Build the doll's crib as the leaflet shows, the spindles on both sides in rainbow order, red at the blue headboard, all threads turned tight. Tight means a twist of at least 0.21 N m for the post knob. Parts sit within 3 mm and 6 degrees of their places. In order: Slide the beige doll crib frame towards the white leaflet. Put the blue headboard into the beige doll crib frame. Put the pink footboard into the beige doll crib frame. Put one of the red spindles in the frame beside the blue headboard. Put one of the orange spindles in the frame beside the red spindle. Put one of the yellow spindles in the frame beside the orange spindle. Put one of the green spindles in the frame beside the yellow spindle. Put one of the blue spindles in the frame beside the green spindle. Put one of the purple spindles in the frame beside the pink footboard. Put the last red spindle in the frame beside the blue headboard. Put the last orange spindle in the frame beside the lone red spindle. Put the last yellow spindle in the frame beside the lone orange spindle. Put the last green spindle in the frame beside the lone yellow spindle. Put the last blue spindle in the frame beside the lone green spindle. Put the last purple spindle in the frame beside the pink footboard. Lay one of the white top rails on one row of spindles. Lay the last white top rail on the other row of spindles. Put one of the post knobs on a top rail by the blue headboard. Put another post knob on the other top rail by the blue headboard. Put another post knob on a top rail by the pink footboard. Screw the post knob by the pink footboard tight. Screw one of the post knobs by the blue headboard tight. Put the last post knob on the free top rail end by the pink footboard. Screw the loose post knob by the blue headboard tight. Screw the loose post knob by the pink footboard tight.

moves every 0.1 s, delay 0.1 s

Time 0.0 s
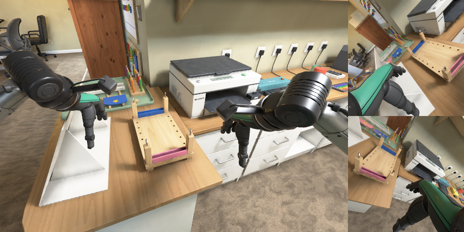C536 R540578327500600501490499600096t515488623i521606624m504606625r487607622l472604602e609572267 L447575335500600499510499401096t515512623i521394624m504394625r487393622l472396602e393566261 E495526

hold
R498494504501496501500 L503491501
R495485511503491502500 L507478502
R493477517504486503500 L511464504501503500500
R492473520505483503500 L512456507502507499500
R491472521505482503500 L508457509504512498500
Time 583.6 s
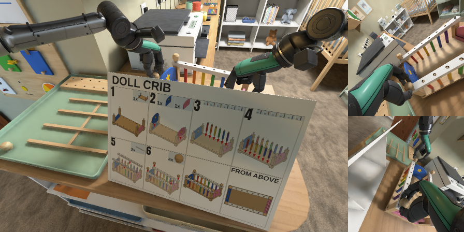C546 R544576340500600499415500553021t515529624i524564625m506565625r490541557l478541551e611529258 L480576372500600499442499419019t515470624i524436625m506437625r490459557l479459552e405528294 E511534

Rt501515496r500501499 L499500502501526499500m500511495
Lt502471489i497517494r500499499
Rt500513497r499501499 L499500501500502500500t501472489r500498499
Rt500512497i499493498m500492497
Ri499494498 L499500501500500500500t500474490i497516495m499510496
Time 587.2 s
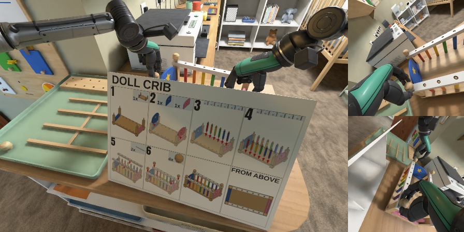C546 R544575340500600499415500553021t515528624i524564625m507565625r489543556l478542551e611529258 L480576372501600500481500402019t515471624i524436626m506437625r490460558l479460553e408523295 E511534

L499500501500528501500t502478492
L499500501500543501500r499499499l500499499
L498500501501549501500
L499500501501545500500t500476491i497516495r500499499l500499499
L499500501501528499500t498474491m500510496r500498499
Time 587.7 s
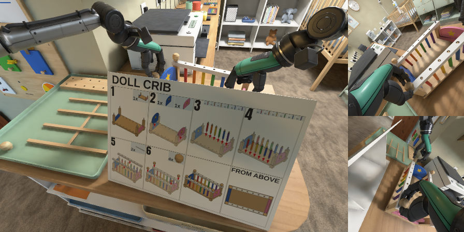C546 R544575340500600499415500553021t515528624i524564625m507565625r489543556l478542551e611529258 L480576372500600500422500437019t520471624i524435626m505439625r490458556l478458551e406528295 E511534

L499500500500512499500t497473490i498518494
Lt495473490i498518494
Lt494475490
Lt496477492i497516495m500508497
Lt497489497i499508498m501504499
L499500500500499501500t501500500i501500500m501500500
L500500500500498501500t500501500i500499500m500499500
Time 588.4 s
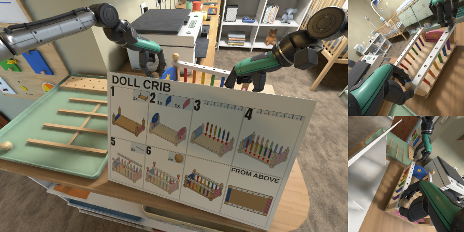C546 R544575340500600499415500553021t515528624i524564625m507565625r489543556l478542551e611529258 L480576372501600500419501441019t520470624i525435626m505438625r490457556l478458551e406530295 E511534

Rt500509497m500494498 L500500500t499501500i499499500m499498500
L500500500500499500500t499502500i499499500m499498500
L500500500500498500500t499503500i500497500m500497500
Rt500511498i499495499m499493498 L500500499500487499500t497506500i499494499m501494500r500501502l500501501e497493498
Rt500513497i499494498 L501499499499470499500t496504500i499496499r500502506l501502505
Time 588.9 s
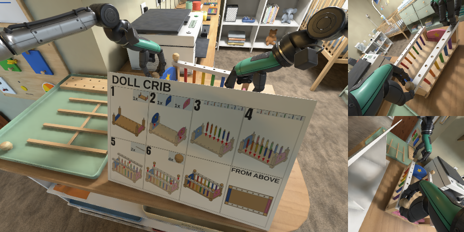C546 R544575340500600499415500553021t515528624i524564625m506564625r489543556l478542551e611529258 L480576372500600500425500434029t520475624i525430626m505433625r490457556l478459551e406529294 E511534

Rm500493497 L501498498499456499500t496502500i499499499m501496500r500501504l500501504
L502498498500451500500r500503504l500501503
Rt500511497i499495499m500494498 L502499498500456500500i500501500r500502504l501502503e513484505
L502499499501474500500t499500500
Ll501501502
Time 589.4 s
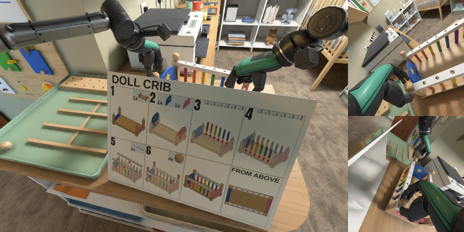C546 R544576340500600499415500553021t515528624i524564625m506565626r489543556l478542551e610529258 L480576372501600499482499402034t516477624i524429625m506429625r490461563l479462557e408522295 E511534

Rt500510497 Lr500499502l500500501
hold
Rt500509498 L500499500500500500500t500498500i500501500m500502500l500499502
Rt500510498i499496499 Lt500492500i500507500m500507500
L500499500500501500500t500494500i500506500m500505500
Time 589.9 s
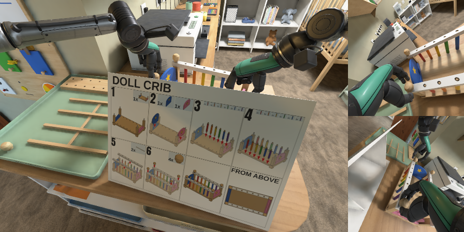C546 R544576340500600499415500553021t515528624i524564625m506565626r489543556l478542551e611529258 L480576372501600500485500401031t515476624i524430625m506431625r490460566l479461559e408522295 E511534

L500500500500502500500t501487497i499506499m500506498r500500499l500500499
Lt502474490i498512496m500511495r500500497l501500497
Rt500509498 L500500500500502500500t504462482i497518493m499517492
Rm500495498 L500499500r500500497l501499497
Rt500508498 Lt504463483i498519493m500517493r500500497
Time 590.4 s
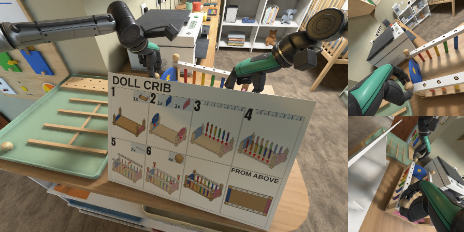C546 R544576340500600499415500553021t515528624i524564626m506565626r489543556l478542551e611529259 L480576372501600500482500402019t515469624i523435625m505437624r490460563l479461556e408522295 E511534

Lr500500497l500500498
Lt504464483m500516493r500500497l500500498
Lt502466485i497517494m499515493l500500498
L501499500500501500500t502468486m499514494r500499497l500499498
Lt502470487i497515495m500513494l500499498
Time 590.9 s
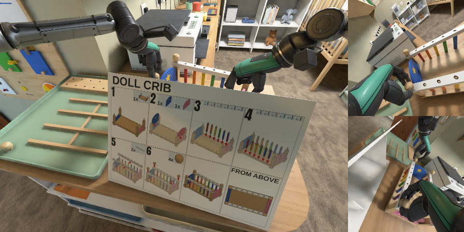C546 R544576340500600499415500553021t515528624i524564626m506565626r489543556l478542551e611529259 L480576372500600500481500402019t516470624i525435625m506437625r490460558l479460553e408522295 E511534

Lt502471488
L501499501500506500500m500512495r499499499l500499499
L500500501500522500500t501472489i497514496l500499499
L500500501500537500500r500499499
L499500501501544500500
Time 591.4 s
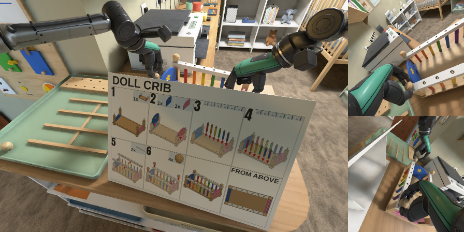C546 R544576340500600499415500553021t515528624i524564626m506565626r489543556l478542551e611529259 L480576372500600499450500414019t519470624i524434625m505438624r490458556l478458551e406525294 E511534

L500500501501538500500t497473489i497515495m500510495r500498499
L501500501501523500500
hold
Lt494472488i498517494m501508496
hold
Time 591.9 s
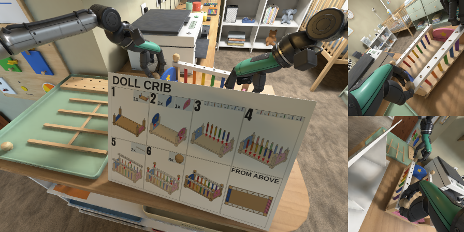C546 R544576340500600499415500553021t515528624i524564626m506565626r489543556l478542551e611529258 L480576373501600500428501431018t521469624i523434625m505439624r490457556l478458551e405528294 E511534

Lt495475491i498515495m500507497
Lt497489497i499506499m500503499
L501500499500500500500t500501500i500499500m500499500
L501500500500499500500t500501500i500499500
L500500500500498501500t500501500i500498500m500498500
L500500500500498501500t500501500i500498500m500498500
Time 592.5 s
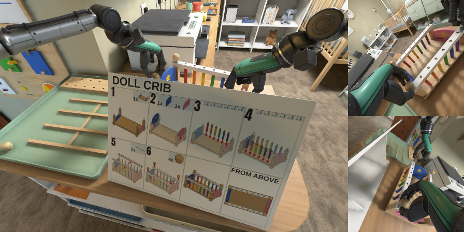C546 R544576340500600499415500553021t515528624i524564626m506565626r489543556l478542551e611529258 L480576373501600500429500430023t521473624i523432626m505437624r490457556l478458551e405528294 E511534

L500500499500497500500t500504500i500496500m500495500
L500500499500485500500t497505500i500497500m500494501r500501502l500501501e499490498
Rt500509497 L500500499499469500500t495504500i500499500m501495501r500502506l501502505
L502498498499459500500m501497501r500502504l500501504
Rt500510497 L502499498500457499500t497500500m501498500r500502506l501502504
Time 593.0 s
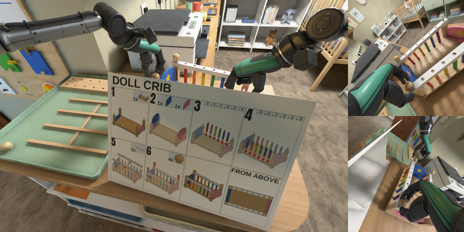C546 R544576340500600499415500553021t515528624i524564626m506565626r489543556l478542551e611529259 L480576372500600499458499409033t517477624i523429626m506430625r490459560l478460555e406524294 E511534

Rt500511497i499495498m500493497 L501499499501469500500r500501505l501501504
Rt500513497i499494498 L500499500l501501504
Rt500514496i499493498m500492497 L500499500r500500502l500500502
L500499500500500500500r500500501
hold
Lt499495500i500505500m500504500
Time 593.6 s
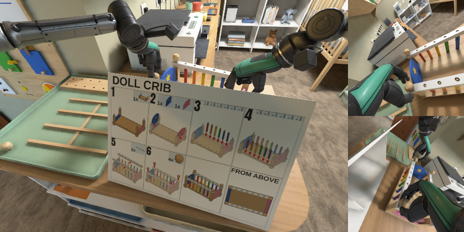C546 R544576340500600499415500553021t515528624i524563625m506564625r489543556l478542551e611529258 L480576372501600500485500401033t516477624i523429626m506429625r490460566l479461559e409522295 E511534

L500500499500501500500t499490500i500506500m500510500
Lt500495500i500506500
L500500500500502500500t500501500m500505500
Lt501489497i499507498m500505498
L500500499500502500500t503473491i499513496m499510495r500500497l501499498
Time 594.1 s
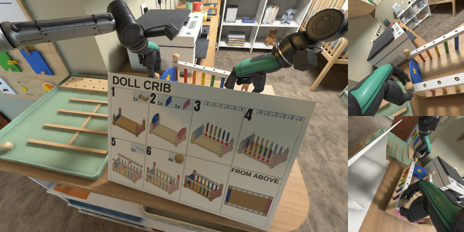C546 R544576340500600499415500553021t515528624i524563625m506564625r489543556l478542551e611529258 L480576372501600500483500402022t515473625i523435626m506437626r490460566l479461559e408522295 E511534

Lt505462483i498518493m499516492
L500500499500501500500t504464484m499515492r500500497l501500497
Lt504466485i497519493m500516493r500500497l500500498
Lt504467486i497518494m500515494l500500498
Lt503469487m500514494r500500497l500500498
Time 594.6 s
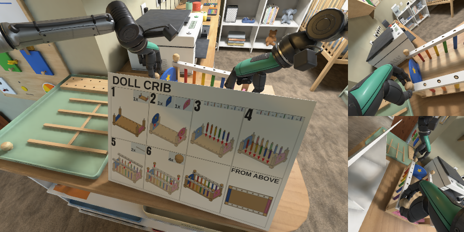C546 R544576340500600499415500553021t515528624i524563625m506564625r489543556l478542551e611529258 L480576372501600500481500402019t516470624i525435626m507437625r490460560l479461555e408522295 E511534

Lt502471488i496516494m499513494l500499498
Rt500513497 Lt502473490i496515495m499512495r500499497l500499498
L501500500500501500500t502475491i497514495m499511495l500499498
L501500500500514500500t502476491r500499498l500499498
Rm500493498 L500500500500531501500i498514496m500510496
Rt500512497i499494499 L500500500500541501500r499499499l500499499e491510496
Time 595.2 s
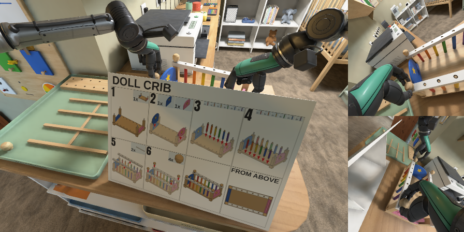C546 R544576340500600499415500553021t515528624i524563625m506564625r489543556l478542551e611529258 L480576372500600500470500405019t516470624i524435625m505438625r490459557l478459552e406524294 E511534

Ri499495499 L500500501501543500500t499474490i498516495m500511495
Rt500511497m500494498 L501500500501531500500t495473490i498518494r500499499
Rt500510497i499496498m500495498 L501500499501515500500
L502500499500504500500t490474490m501508496r500499499
Rt500509498i499496499 Lt489475490i498517494
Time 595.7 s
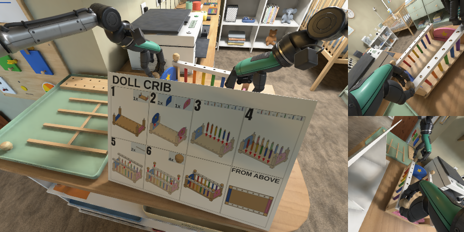C546 R544575340500600499415500553021t515528624i524563625m506564626r489543556l478542551e611529258 L480576372500600500428501430017t524469624i524434626m505440624r490458556l478458551e405527294 E511534

Rt500511497i499495499m500494498 Lt488476490
Rt500513496i499494498m500493497 Lt495485495i498510497m501504498
Ri499494498 Lt499497500i499502500m500501500
Rt500513497 L501500499500500500500t500501500i500499500m500499500
Rt501514496 L501500499500499500500t500501500i500498500m500498500
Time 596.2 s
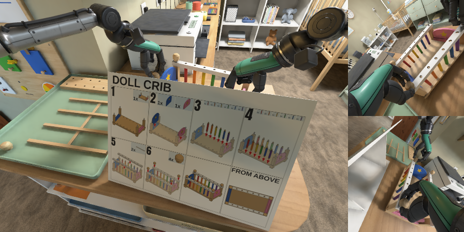C546 R544576340500600499415500553021t515528624i524563625m507564625r489543556l478542551e611529258 L480576372501600500428501430019t524471624i524433626m505440624r490457556l478458551e405527294 E511534

Rt501515496m499492497 L500500499500498501500t500501500i500497500m500498500
Rt501514496 L500500499500498501500t500501500i500497500m500498500
L500499499500492500500t497505500i500496500m500493500r500502502l500501502
Rm500492497 L500499499500477500500t494505500i500498500m501492500r500501503l501502503e500488498
L501499499499463500500t494503500r500500505l501502506
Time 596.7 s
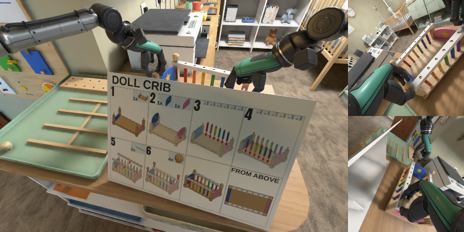C546 R544575340500600499415500553021t515528624i524564625m506564625r489543556l478542551e611529258 L480576372501600500435500424029t522475625i524429626m505433625r490458557l478459552e405525294 E511534

L502499499500457499500t495501500m501498501r500501506l500500504
L502500499500462499500r500501503l500500502
L501499500501478500500r500500502l500500502
L500499500500492501500t499500500r500500502
hold
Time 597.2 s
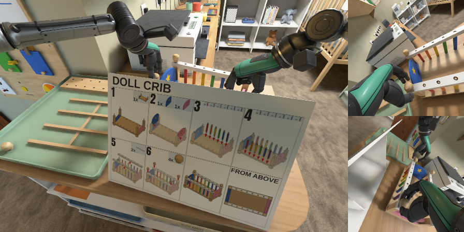C546 R544576340500600499415500553021t515529624i524564625m506564625r489543556l478542551e610529258 L480576372501600500485500401033t516477625i524429626m506429626r490459563l478460558e409522295 E511534

L500500500500500500500r500500502l500500501
Lr500500502
Lt500498500i500504500m501502500l501501501
Lt500495500i500507500m501508500
L499499500500501500500t500495500i500507500m500506500
L499499500500502500500t500495500i500507500m500506500
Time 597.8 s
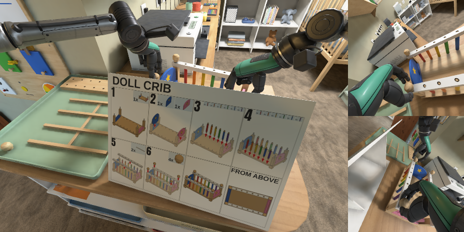C546 R544576340500600499415500553021t515529624i524564625m506564625r489543556l478542551e611529258 L480576372501600500484500401024t515473625i524435626m507435626r490459566l479461559e409522295 E511534

L500500499500502500500t500497499i499504499m500503499
L500500499500502500500t501482494i498511496m500509496r500500498l500500499
Lt503469488i497517494m499515493r500500497l500500497
L500499499500501500500t503467486i497518493m499517492l501500497
Lt503467486i497519493m499517492r500500497
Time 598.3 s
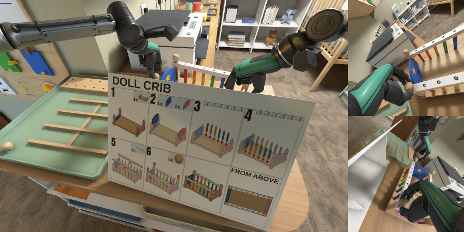C546 R544576340500600499415500553021t515529624i524564625m506564625r489543556l478542551e611529258 L480576372501600500482500402019t516471624i524437626m506437625r490459564l479461557e408522295 E511534

Lt503468487r500500497l501499497
Lt502470488i497518493m499516493r500500497
Lt502472489i496517494m499515494r500500497l500500498
Lt502473490i496516494m499514494r500500497l500500498
Lt502475491i497515495m500513495
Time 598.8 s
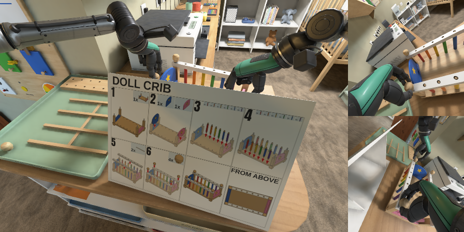C546 R544576340500600499415500553021t515529624i524564625m506564625r489543556l478542551e611529258 L480576372501600500481500402019t516471624i524437626m506437625r490460560l479460554e408522295 E511534

L500499500500507500500t502476492i498515495m500512495r500499498l500499498
L499500501500522501500i498514495e493502496
L499500501500536501500t501477492r499499499l500499499
L498500501500543501500t499477492m500510495r499499499l500499499
L498500501501538500500
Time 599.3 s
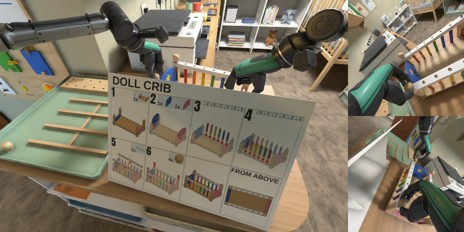C546 R544576340500600499415500553021t515528624i524564625m506564625r489543556l478542551e611529258 L480576373500600499443499418018t521471624i524436626m505439625r490458557l478459551e406525294 E511534

L499500501501523499500t494476491i497516495r500499499
Lt492475491m501508497r500499499
Rt500513496 Lt490475491i497517494
Lt489475491
Lt490479492i498515495m500506497
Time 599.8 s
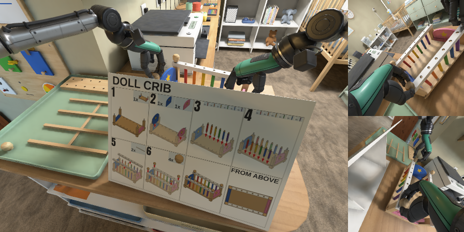C546 R544576340500600499415500553021t514528624i524564625m506564625r489543556l478542551e611529259 L480576373501600500428501430018t523470624i524435626m505440624r490457556l478459551e406527294 E511534

Lt495491498i499506499m500503499
L500500500500500500500t501500500i500499500m500499500
Rt500514496i499493498 L500500500500499500500t500501500i500499500
Lt500501500i500498500m500498500
L500500499500499501500t499502500i500498500m500498500
L500500499500497500500t499504500i500495500m500495500r500500501
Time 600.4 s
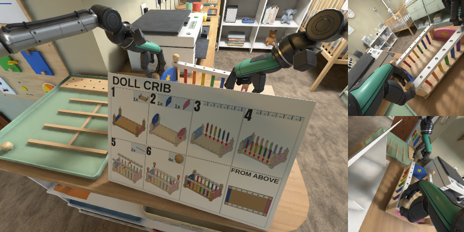C546 R544576340500600499415500553021t514528624i524563625m506564625r489543556l478542551e611529258 L480576373501600500429500429023t524473624i524432626m505438625r490457556l478459551e406527294 E511534

L501499499500485500500t495506500i500496499m501491500r500503503l501502503
L501499499499469500500t494503500r500502506l500502505e502486499
L502499498499459499500t494501500r500501504l500501504
L502499498500457499500t496500500i500501500m500499501r500500503l500500502
L501499499501470500500i500501500r500500502l500500502
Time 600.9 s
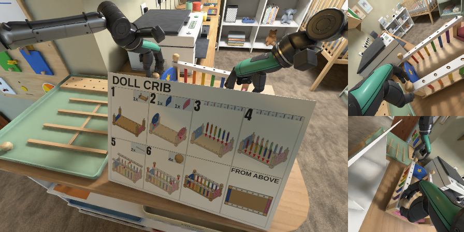C546 R544576340500600499415500553021t514529624i524563625m506564625r489543556l478542551e611529258 L480576372501600500479500402034t516478624i524429625m506429625r490460562l478460555e407522294 E511534

L500499500501486500500t498500500r500500502
Rt500515496m500491496 Lr500500502
Rt500514497m500492497 Lr500500502l501500502
Lr500500502
Lt500495500i500504500m500505500r500500502l501500502
Rt500513496i499494498 L501499499499501501500t500490500i500510500m500511500
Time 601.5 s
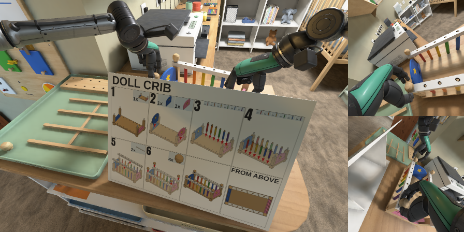C546 R544576340500600499415500553021t514529624i524563625m506564625r489543556l478542551e611529258 L480576372501600500485501401033t515477624i524429625m506429626r490460565l479461558e408521295 E511534

Rt500512497 Lt501493499i500503500m500504499
Rt500511497i499495499m500493497 L500499500500502500500t502480494i499509497m500509496r500500498l500500498
L500500500t504467486i497516494m500514492r500500497
L500499500500502500500t504463483i497519493m499517492r500500497l501500497
Lt504463483i497520493m499517493r500500497
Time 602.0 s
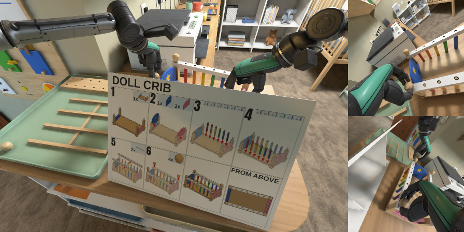C546 R544576340500600499415500553021t514528624i524564625m506565625r489543556l478542551e611529258 L480576372500600500482500402019t515470624i523435625m506436624r490460563l479461557e408521295 E511534

Rt500510497 L500499501500501500500r500500497l501500498
L500500500t504464483r500500497l500500498
Rm500493498 Lt504466484i498518493m500515493r500500497l500500498
Rt500511497 L500501500t503468486i498517494m500513494l500500498
Rt500512497m500493497 Lt502470487i498516494r500499497l500499498
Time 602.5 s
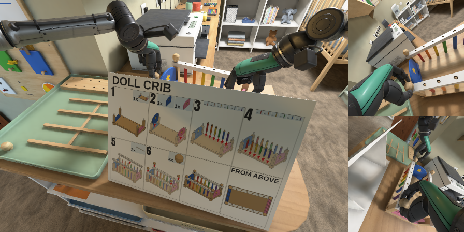C546 R544576340500600499415500553021t514528624i524564625m507565626r489543556l478542551e611529259 L480576372500600500481500402019t516470624i524436625m506437625r490460559l479460553e408521295 E511534

Lt502471489i497515495m500512495
Lt502472489i497514495m500511495l500499499
Lt502473489r499499499l500499499
L501501500500501500500t502474490m500510496
L500501501500514500500r500499499l500499499e495500497
L500501501500531500500t502472489m500511495r500498499
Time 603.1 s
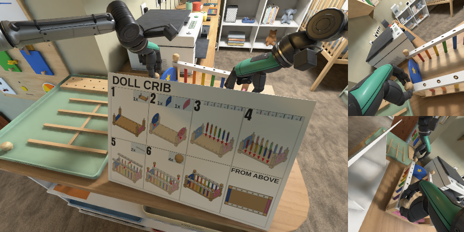C546 R544576340500600499416500553021t514528624i524564625m507565625r489543556l478542551e611529259 L480576372500600499475500403019t516470624i524435625m506437625r490458556l478459551e408521295 E511534

L499501501501541501500i498515495
Rt501513497i498494498m500492497 L500501501501543500500t499470488i498516495
Rt501512497 L501501500501531500500t496469487i498518494m500510496
Ri499494498 L502500500501516499500t493469487
Rm499493498 L502500499t490470487
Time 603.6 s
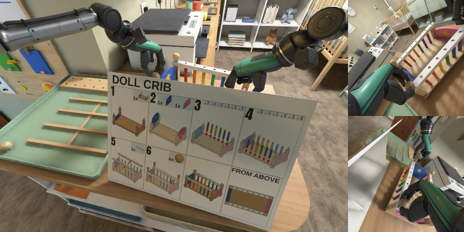C546 R544575340500600499415500553021t514528624i523563625m507564625r489543556l478542551e611529258 L480576372500600500429500430017t524469624i524434625m505440624r490457556l478458551e406526294 E511534

Lt489471488m501507497
Lt488472488i498518494
Lt493483494i499511497m500504498
L502501499499500500500t499497500i499502500m500501500
Lt500501500i499499500m500499500
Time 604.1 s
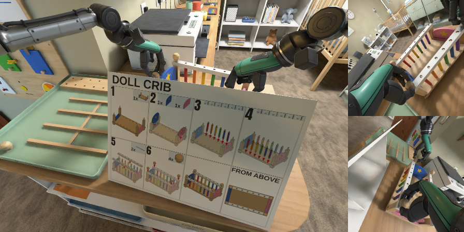C546 R544575340500600499415500553021t514528624i524563625m506564626r489543556l478542551e611529258 L480576372501600500428501430018t524470624i524434626m505440624r490457556l478458551e405526294 E511534

Ri499495499 L501501499500499500500t500501500i499498500m500498500
Rt501511497 L501501499500499500500t500501500i500498500m500498500
L501500499500498500500t500501500i500497500m500498500
L501499499500492500500t497505500i500496500m500493500r500502502l500501502
L501499499500477500500t493506500i500498500m501491501r500501504l500501503e500489498
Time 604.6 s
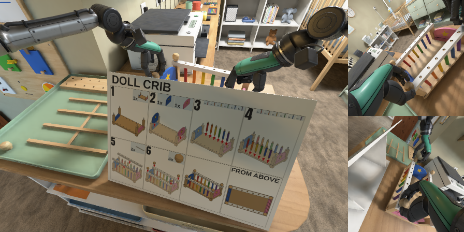C546 R544575340500600499415500553021t515528624i524564625m506564626r489543556l478542551e611529258 L480576372500600500435500424029t523475624i524429626m505433624r490458557l478459552e405526294 E511534

L501499499499464500500t493504500m501493501r500503504l501502506
L502498499499458499500t495501500m501498501r500501505l500501504
L501499499500462499500t497500500r500500504l500500503e513486505
Rt500510497 L501499500501477500500r500500504l500500502
Lr500500502
